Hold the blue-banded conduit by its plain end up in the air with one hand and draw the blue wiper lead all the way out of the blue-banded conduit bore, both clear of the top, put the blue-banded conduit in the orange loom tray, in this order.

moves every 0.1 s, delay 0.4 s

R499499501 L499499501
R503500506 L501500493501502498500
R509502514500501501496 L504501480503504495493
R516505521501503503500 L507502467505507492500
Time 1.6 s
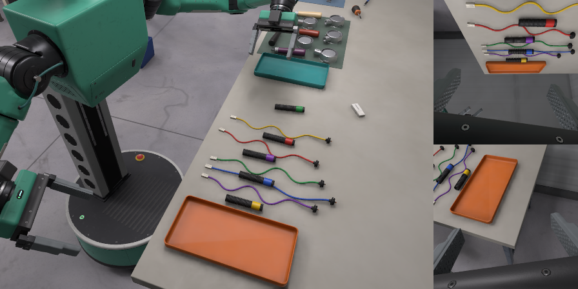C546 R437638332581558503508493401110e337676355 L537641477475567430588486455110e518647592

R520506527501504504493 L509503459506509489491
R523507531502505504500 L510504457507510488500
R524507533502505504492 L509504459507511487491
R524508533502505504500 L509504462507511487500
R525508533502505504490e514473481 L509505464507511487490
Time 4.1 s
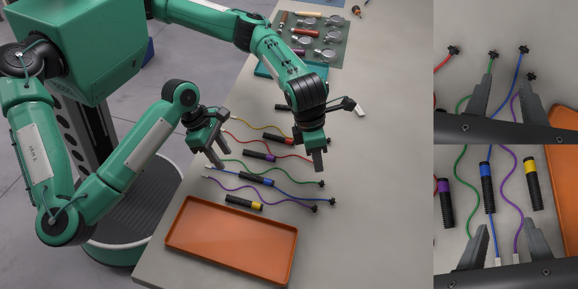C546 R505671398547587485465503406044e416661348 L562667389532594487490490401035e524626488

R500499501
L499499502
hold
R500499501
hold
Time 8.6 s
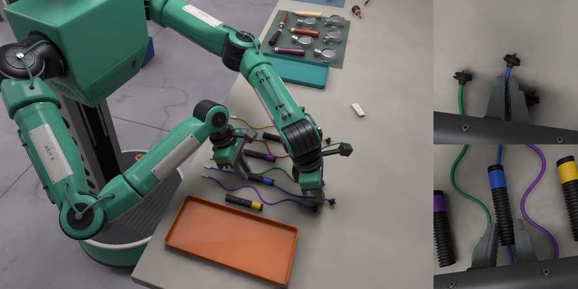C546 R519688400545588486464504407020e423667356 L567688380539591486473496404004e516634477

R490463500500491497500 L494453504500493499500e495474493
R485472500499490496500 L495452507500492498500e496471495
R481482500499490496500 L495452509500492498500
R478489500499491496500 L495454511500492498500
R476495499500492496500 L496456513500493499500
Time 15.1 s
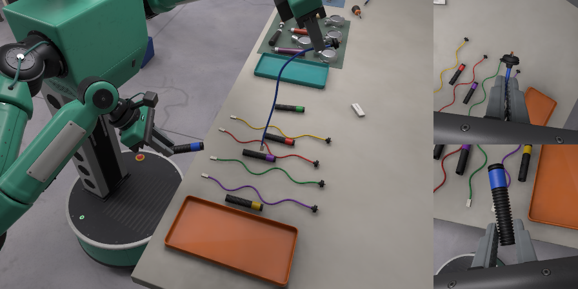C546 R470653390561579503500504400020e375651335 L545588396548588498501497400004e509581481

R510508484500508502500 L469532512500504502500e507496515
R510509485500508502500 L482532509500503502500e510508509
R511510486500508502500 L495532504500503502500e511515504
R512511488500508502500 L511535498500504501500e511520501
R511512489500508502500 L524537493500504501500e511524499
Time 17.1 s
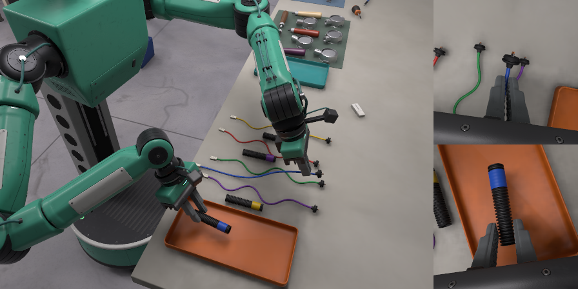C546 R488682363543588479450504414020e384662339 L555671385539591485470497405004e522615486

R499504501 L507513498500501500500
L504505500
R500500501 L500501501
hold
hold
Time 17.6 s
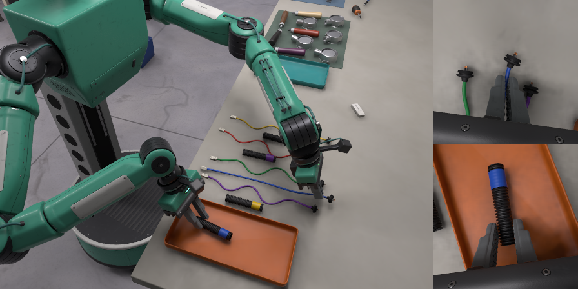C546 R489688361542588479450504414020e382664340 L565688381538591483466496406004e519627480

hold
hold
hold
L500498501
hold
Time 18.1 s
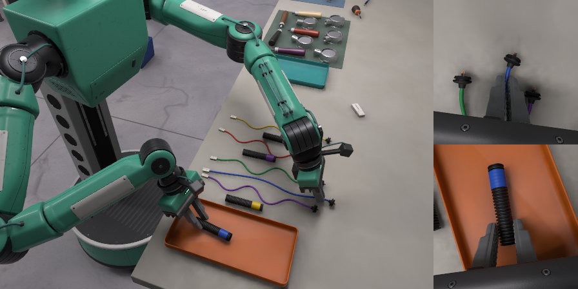C546 R488688361542588479450504414020e382664340 L567690381538591483465497406004e518628479

hold
hold
R500500501500500500526 L500499502500500500518
hold
hold
L499499501
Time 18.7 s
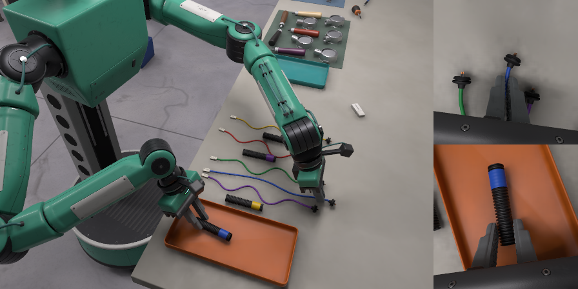C546 R488688361542588479450504414020e382664340 L567690380538591483465497406004e517628478

R499494502 L499494502
R499486502 L499486502
R498476502 L498476504e502487501
R495467504 L496468505e505480505
R492461506 L493461508
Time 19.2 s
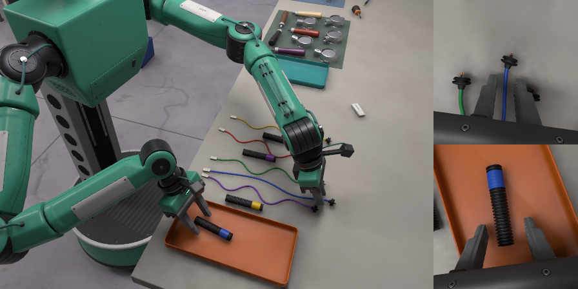C546 R488689361542588479450504414046e382664340 L567690380538591483465497406022e517628478

R488459508 L490459512
R483462511 L488461516
R480464513 L486463519
R480469513e500484495 L485469519500500500500
R482476511e497479494 L486476517
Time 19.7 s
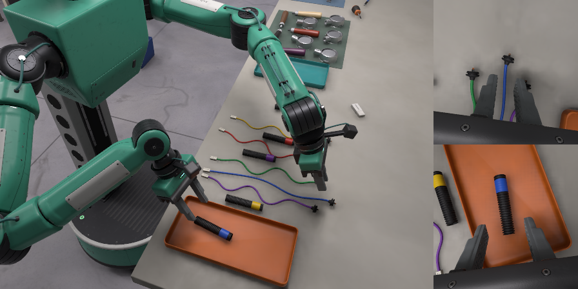C546 R485671364543588479450504414046e385658337 L564672383538591483465497406022e521617484

R487485508e496483495 L490486513
Re497492497 L496494506
hold
R500500501 L500500501
hold
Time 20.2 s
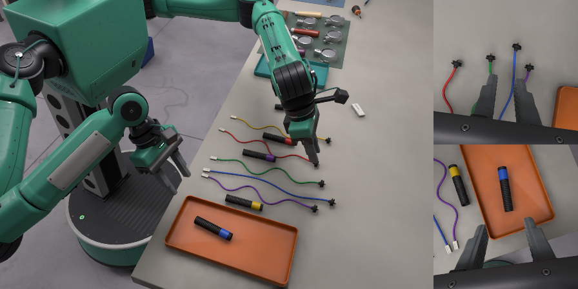C546 R476657369543588479450504414046e385650335 L558658392538591482465497406022e526609493

hold
hold
hold
hold
hold
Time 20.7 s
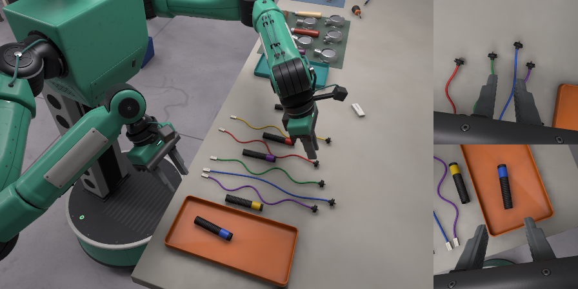C546 R476656369542588479450504414046e384648334 L557658392538591483465497406022e527608494

hold
hold
hold
hold
hold
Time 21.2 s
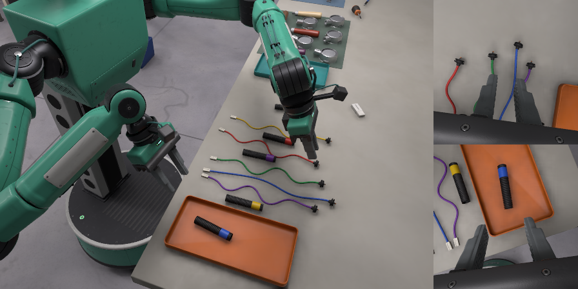C546 R476656369542588479450504414046e384648334 L557658392538591483465497406022e527608494

hold
hold
hold
hold
hold
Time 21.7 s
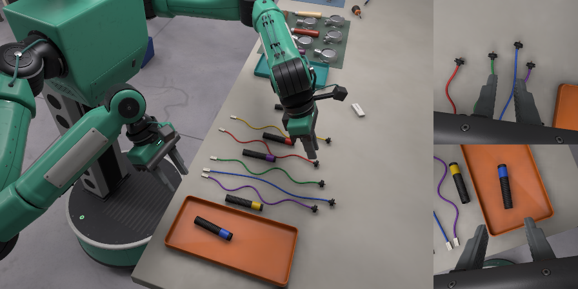C546 R476656369542588479450504414046e384648334 L557658392538591483465497406022e527608494

done
